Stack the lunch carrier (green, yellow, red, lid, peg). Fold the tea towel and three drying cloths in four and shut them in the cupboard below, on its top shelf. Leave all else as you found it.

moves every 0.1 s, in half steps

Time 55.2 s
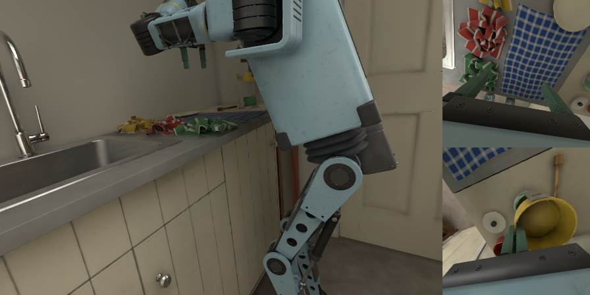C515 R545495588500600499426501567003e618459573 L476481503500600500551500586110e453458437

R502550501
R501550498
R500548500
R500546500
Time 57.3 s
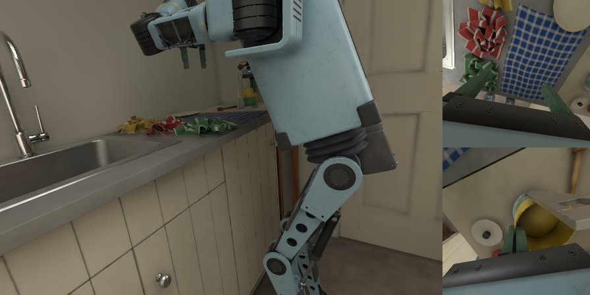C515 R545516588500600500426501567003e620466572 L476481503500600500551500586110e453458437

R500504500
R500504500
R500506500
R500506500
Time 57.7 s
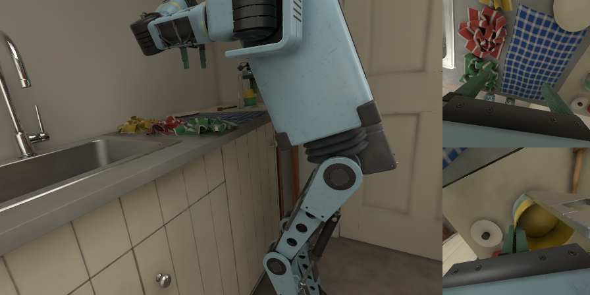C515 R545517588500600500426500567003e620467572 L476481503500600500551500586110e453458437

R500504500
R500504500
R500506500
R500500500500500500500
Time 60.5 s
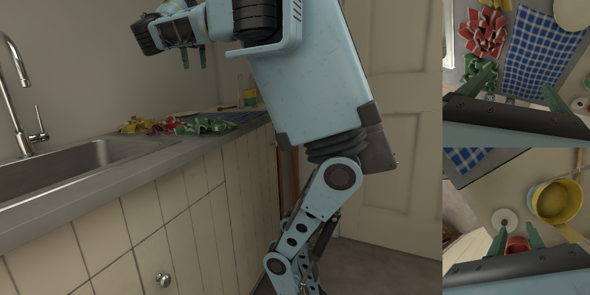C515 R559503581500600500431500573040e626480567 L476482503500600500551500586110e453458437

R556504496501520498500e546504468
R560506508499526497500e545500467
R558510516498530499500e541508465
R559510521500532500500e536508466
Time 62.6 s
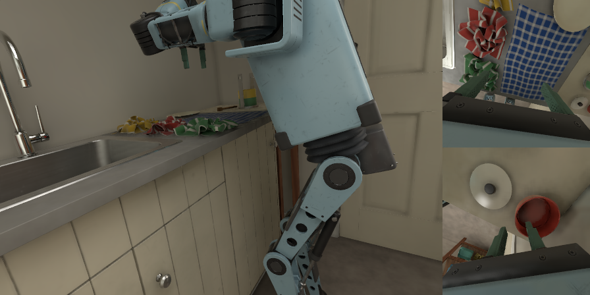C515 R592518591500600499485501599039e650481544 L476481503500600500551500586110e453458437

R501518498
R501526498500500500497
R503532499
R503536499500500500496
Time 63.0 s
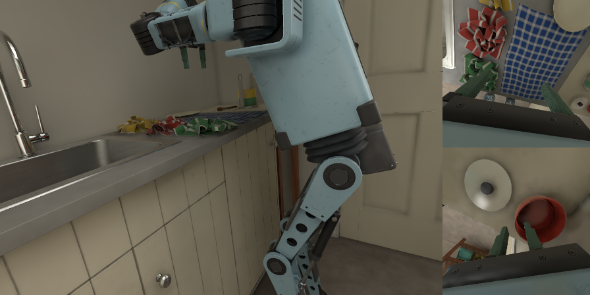C515 R592524591500600499485501599030e651482543 L476481503500600500551500586110e453458437

R503534499
R501528498
R500520500
R500510500
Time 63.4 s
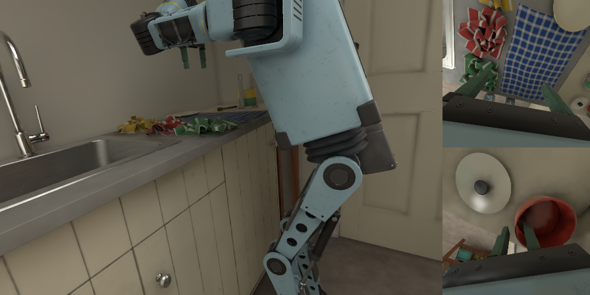C515 R592530591500600499485501599030e651483542 L476481503500600500551500586110e453458437

R500504500
hold
hold
R500500500500500500485
hold
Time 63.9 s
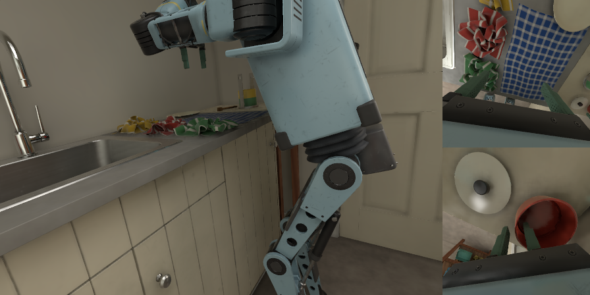C515 R592530591500600499485501599030e651483542 L476481503500600500551500586110e453458437

hold
hold
R500500500500500500485
hold
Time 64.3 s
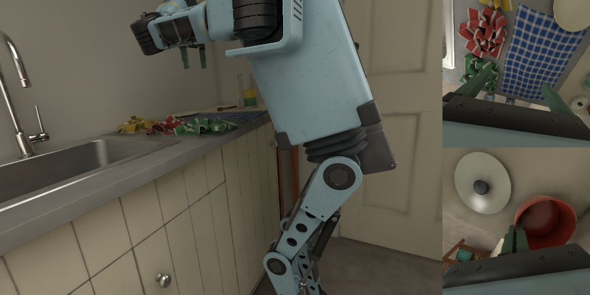C515 R593530591500600499485501599004e651483542 L476481503500600500551500586110e453458437

hold
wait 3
R500498500
R500494500
R498484499
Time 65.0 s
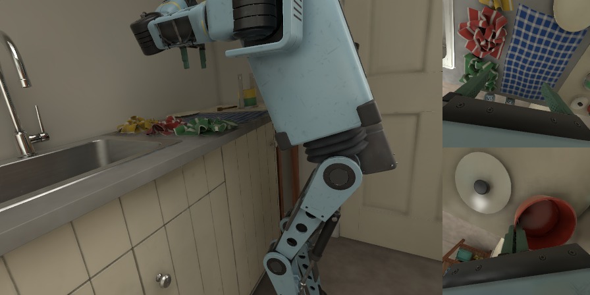C515 R593530591500600499485501599003e651483542 L476482503500600500551500586110e453458437

R496474498
R495468496500498500500
R492464494502494501500e499486506
R484462491502486501500e495488511
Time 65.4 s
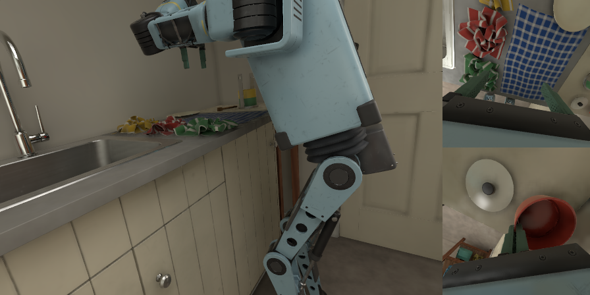C515 R591523590500600499483501599003e651482543 L476481503500600500551500586110e453458437

R476464485500480500500e491492516
R468462482500476500500
R467460481500474500500
R466462479500472500500
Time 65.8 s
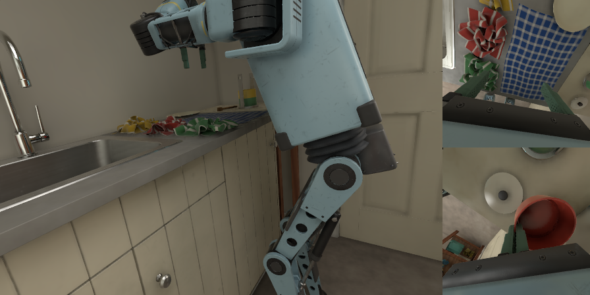C515 R585515586500600499466501594003e648480547 L476481503500600500551500586110e453458437

R466462479500472500500
R465462481499472502500
R465462481499472502500
R463466480500472500500
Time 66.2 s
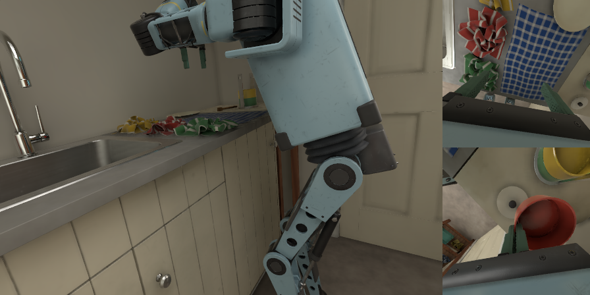C515 R578507582500600499447501585003e644478552 L476481503500600500551500586110e453458437

R460468481500474500500
R451476481500476500500
R444484485500478500500
R442490488500480500500
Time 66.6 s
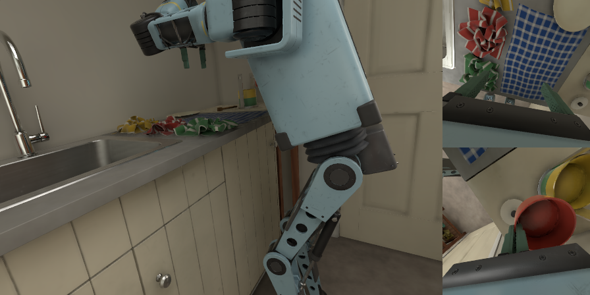C515 R568502578501600500432501573003e637473560 L476481503500600500551500586110e453458437

R444492494499484502500
R454496502499490502500
R462498512
R473500517502498501500
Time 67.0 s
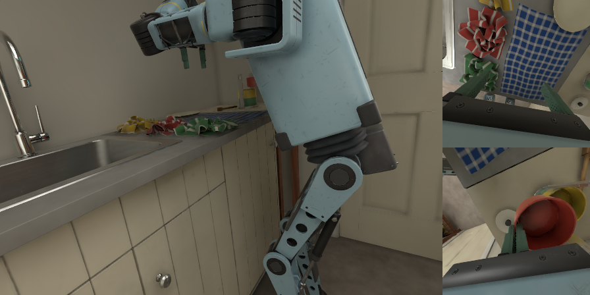C515 R558501578501600499426501567003e629469566 L476481503500600500551500586110e453458437

R480500517
R486498513
R492498508
hold
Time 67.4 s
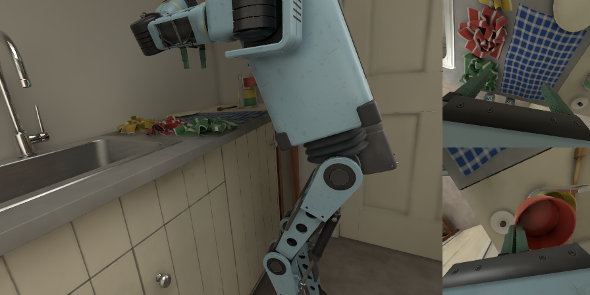C515 R554500581500600500425501567003e627467568 L476481503500600500551500586110e453458437

R500500500
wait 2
R499500502
R496500505
R491500507
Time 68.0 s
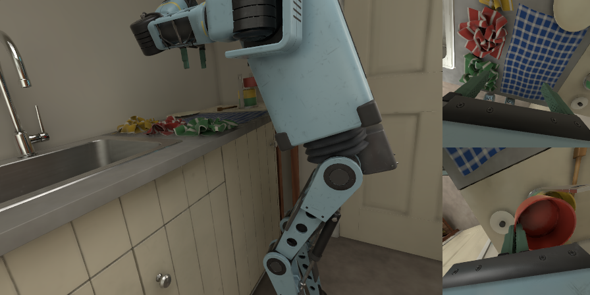C515 R553501581500600500425501567003e626467568 L476481503500600500551500586110e453458437

R491500507
R491500507
R492500508
R492500509
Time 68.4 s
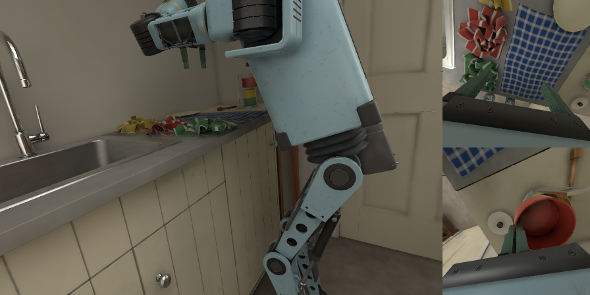C515 R551501583501600500425501567003e624466569 L476481503500600500551500586110e453458437

R490500509
R491500507
R492500508
R492502508
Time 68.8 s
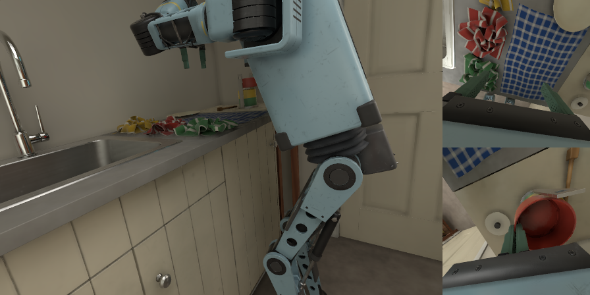C515 R549501585500600500425501567003e623465570 L476481503500600500551500586110e453458437

R492502508
R491500507
R491500507
R492500508
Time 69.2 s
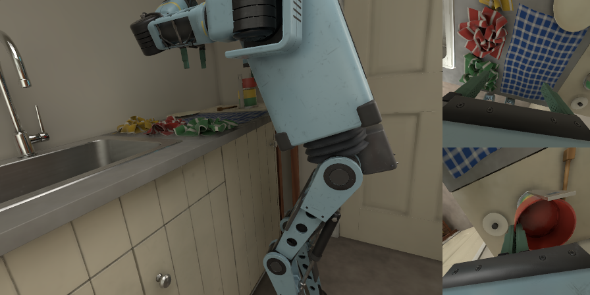C515 R547501586500600500425501567003e621464571 L476481503500600500551500586110e453458437

R492500508
R492500508
R491500507
R493502506
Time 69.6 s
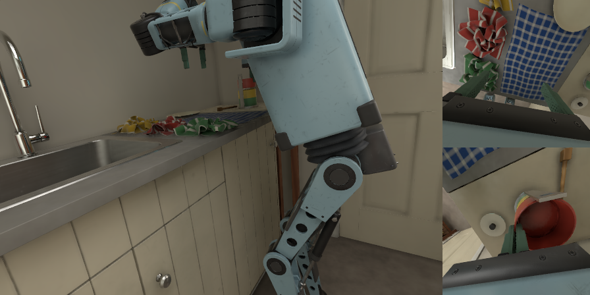C515 R546502588500600499425501567003e619463572 L476481503500600500551500586110e453458437

R497506503
R500508500
R500508500
R500506500
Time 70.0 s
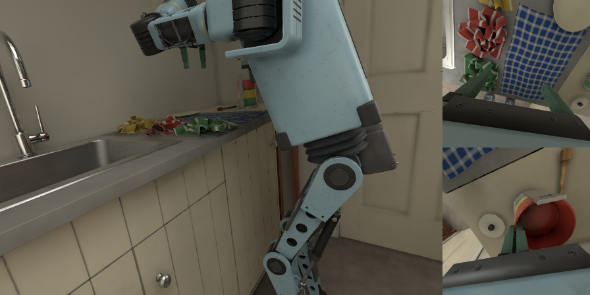C515 R545503588500600500425501567003e619463572 L476481503500600500551500586110e453458437

R500506500
R500504500
R500504500
R500504500
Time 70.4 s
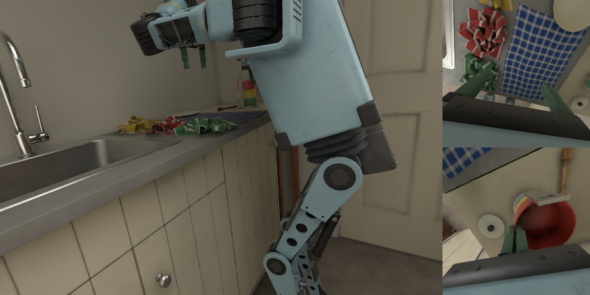C515 R545504588500600499425501567003e619463572 L476481503500600500551500586110e453458437

R500504500
R500504500
R500504500
R500504500
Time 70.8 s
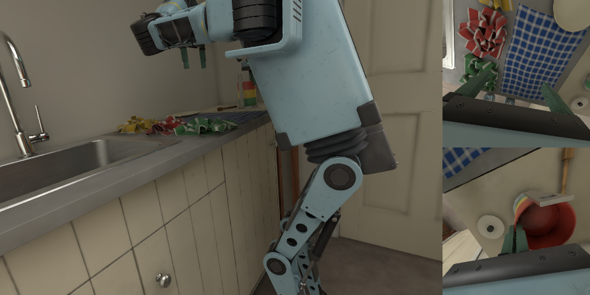C515 R545505588500600500425500567003e619463572 L476481503500600500551500586110e453458437

hold
R501506498
hold
R500500500500500500500
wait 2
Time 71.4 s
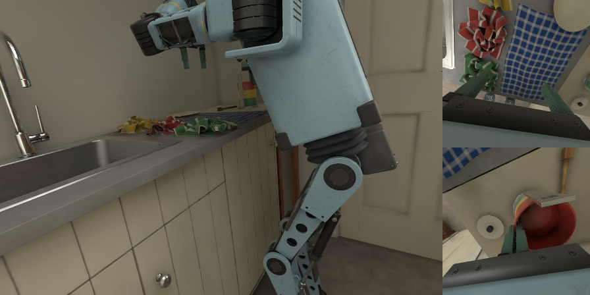C515 R545506588500600501425500567003e620464572 L476482503500600500551500586110e453458437

hold
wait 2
R500500500498500499527
hold
hold
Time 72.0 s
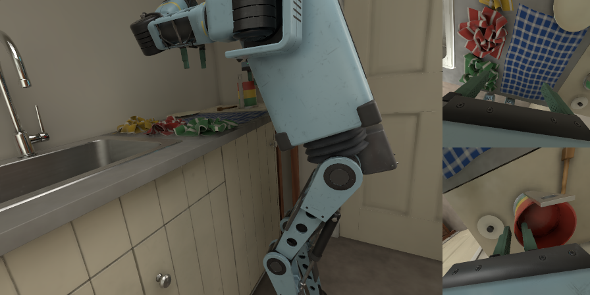C515 R545506588500600500425500567029e619463572 L476481503500600500551500586110e453458437

hold
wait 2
R500496500
R500490500
R500476500
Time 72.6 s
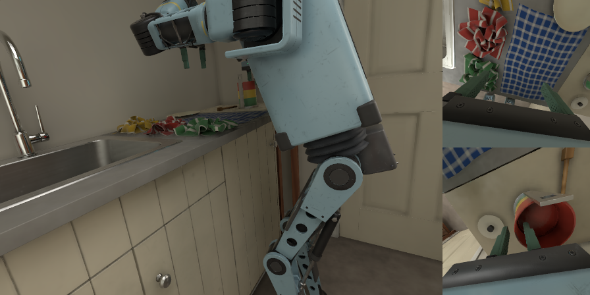C515 R545505588500600500425500567030e619463572 L476481503500600500551500586110e453458437

R500464500
R505460498
R511462494498500499506
R525472487
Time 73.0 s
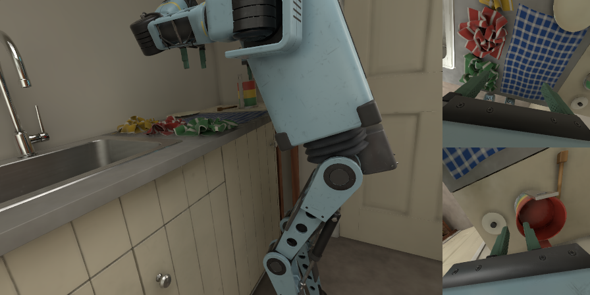C515 R546497588500600499425501567031e619462572 L476481503500600500551500586110e453458437

R539484480500500500512
R550494474
R554498471500500500507
R554506471
